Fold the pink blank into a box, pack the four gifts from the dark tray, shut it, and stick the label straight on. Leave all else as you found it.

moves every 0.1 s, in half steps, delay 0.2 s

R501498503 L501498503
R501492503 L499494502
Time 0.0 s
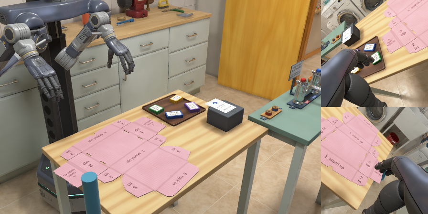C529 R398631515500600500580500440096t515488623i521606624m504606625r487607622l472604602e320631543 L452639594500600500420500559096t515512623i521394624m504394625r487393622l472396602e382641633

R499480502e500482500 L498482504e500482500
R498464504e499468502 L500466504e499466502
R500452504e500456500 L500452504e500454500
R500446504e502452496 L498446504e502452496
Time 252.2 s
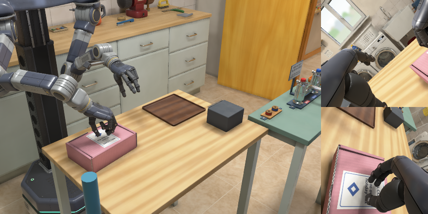C529 R448663496500600500590500543021t514528625i524565625m506565625r491541566l479539559e354617510 L470642538541584464452553570096t516512623i524394624m506394625r490460566l478461560e389655619

R499502501
R499490501t501501500
R501478501
R497474506
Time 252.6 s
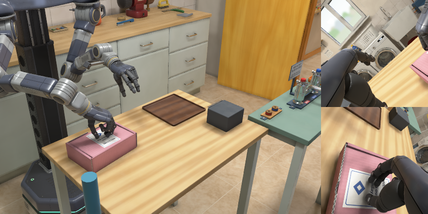C529 R447665497500600500589500546021t514529624i524565625m506565625r491541566l479539559e354618510 L470642538541584464452553570096t516512623i524394624m506394625r490460566l478461560e389654619

R483484520
R470494532
R467508532
R474518525
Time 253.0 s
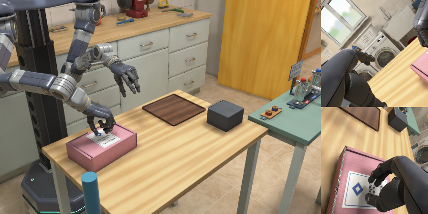C529 R445661498500600500589500546020t515529624i524565625m506565625r491541566l479539559e352617509 L470642538541584464452553570096t516512623i524394624m506394625r490460566l478461560e389655619

R487524515e489512503
R497524506e499504501
R499514501
R499510501m500500501
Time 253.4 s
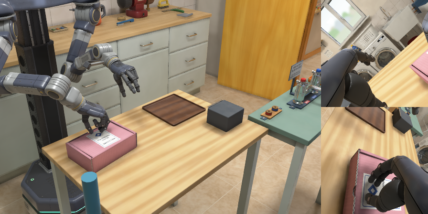C529 R440665503500600500589500546020t515529624i524565625m506565625r491541566l479539559e345621510 L470642538541584464452553570096t516512623i524394624m506394625r490460566l478461560e389655619

hold
Rt499500500
R499506501t499495500i500505500m500505501 L501500501
R499492501t499485500i500516500m500515501
R499476501t499474499i500527499m500527500
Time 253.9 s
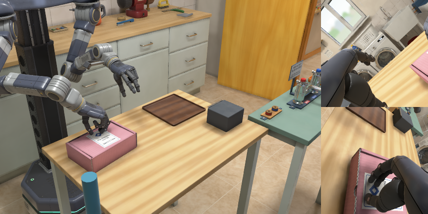C529 R440665503501600500589500546020t515529624i524564625m506564625r491541566l479539559e345621510 L470642538541584464452553570096t516512623i524394624m506394625r490460566l478461560e389654619

R497460500t500473499i500527499m500531498
R493456496t500475499i500524500m500525499
R472456474501504499500t501483499i500516499m500517500
R451456450503510494500t501490499m500508501
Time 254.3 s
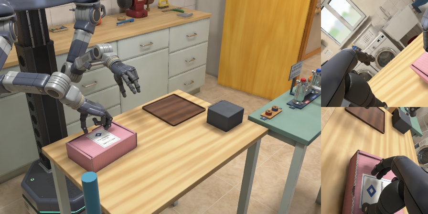C529 R440661503500600500589500546070t515505624i524590625m506590625r491541566l479539559e345620509 L470642538541584464452553570096t516512623i524394624m506394625r490460566l478461560e390655619

R440458439501512493500e451488492
R437460439503512494500t500499500i500503499e452486494
R438460440503512494500e458488497
R441460440503512494500e462488498
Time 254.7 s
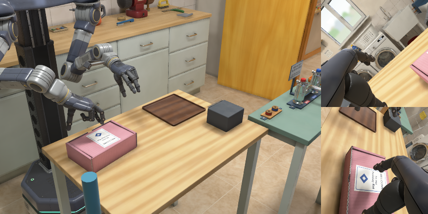C529 R431652493503600501592496540096t515488623i524602625m506607625r491541566l479539559e337617507 L470642538541584464452553570096t516512623i524394624m506394625r490460566l478461560e389655619

R440462439501510493500e466484497
R438462440501510493500
R438460440503512494500
R443464444503512494500
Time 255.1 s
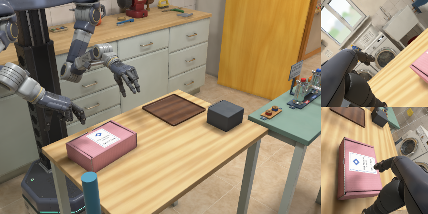C529 R417644479509600503594491532096t515488623i524604625m506607626r491541566l479539559e327614507 L470642538541584464452553570096t516512623i524394624m506394625r490460566l478461560e390655619

R465476467
hold
hold
hold
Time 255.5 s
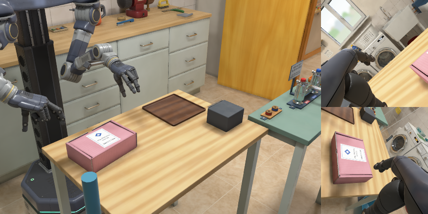C529 R406636467513599504596486525096t515488623i524604625m506607626r491541566l479539559e323612507 L470642538541584464452553570096t516512623i524394624m506394625r490460566l478461560e390655619

hold
hold
hold
hold
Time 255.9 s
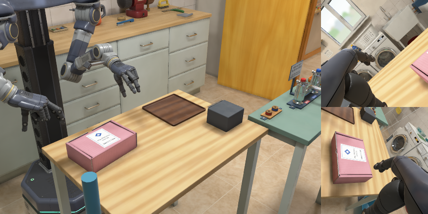C529 R406636468513599504596487525096t515488623i524604625m506607626r491541566l479539559e323612507 L470642538541584464452553570096t516512623i524394624m506394625r490460566l478461560e390655619

hold
hold
hold
hold
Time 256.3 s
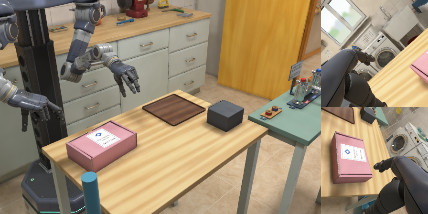C529 R406636468513599504596487525096t515488623i524604625m506607626r491541566l479539559e323612507 L470642538541584464452553570096t516512623i524394624m506394625r490460566l478461560e390655619

hold
hold
hold
hold
